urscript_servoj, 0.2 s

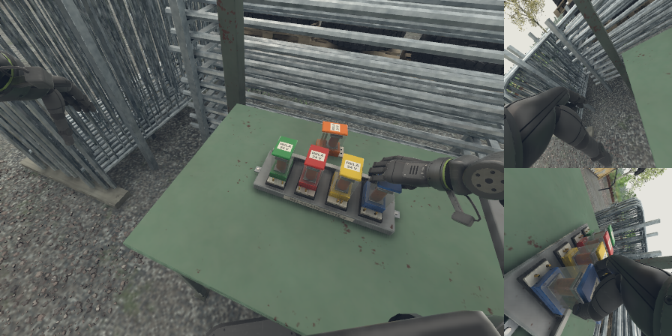R joints 101 107 -112 127 88 -38 -53, 401 -385 120, 40 -23 -89, 50 87 0, 45, tips 12 11 104, 18 68 105, 3 69 105, -11 69 102, -23 64 92. L joints -19 126 27 118 93 -52 51, 496 278 298, 0 0 -100, -100 0 0, 81, tips 13 10 103, 18 -89 104, 3 -90 105, -11 -90 102, -24 -88 86. Torso joints 739. Base. Camera 128 -10 555, 64 -8 -77, -12 -99 0
servoj([1.7559, 1.8606, -1.9553, 2.2135, 1.5432, -0.6620, -0.9177]) # right
rq_move(112) # right
set_thumb([0.012, 0.011, 0.104]) # right
set_index([0.018, 0.068, 0.105]) # right
set_middle([0.003, 0.069, 0.105]) # right
set_ring([-0.011, 0.069, 0.102]) # right
set_little([-0.023, 0.064, 0.092]) # right
servoj([-0.3368, 2.1921, 0.4746, 2.0514, 1.6227, -0.8992, 0.8970]) # left
rq_move(0) # left
set_thumb([0.013, 0.010, 0.103]) # left
set_index([0.018, -0.089, 0.104]) # left
set_middle([0.003, -0.090, 0.105]) # left
set_ring([-0.011, -0.090, 0.102]) # left
set_little([-0.024, -0.088, 0.086]) # left
set_torso([0.739])
set_base([0.000, 0.000, 0.0000])

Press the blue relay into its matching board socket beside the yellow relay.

servoj([1.7564, 1.8635, -1.9521, 2.2145, 1.5462, -0.6658, -0.9186]) # right
rq_move(158) # right
set_thumb([0.015, 0.044, 0.095]) # right
set_index([0.017, 0.049, 0.102]) # right
set_middle([0.003, 0.060, 0.103]) # right
set_ring([-0.010, 0.064, 0.101]) # right
set_little([-0.024, 0.064, 0.092]) # right
servoj([-0.3351, 2.1916, 0.4743, 2.0533, 1.6220, -0.8999, 0.8982]) # left
set_base([0.000, 0.000, 0.0002])
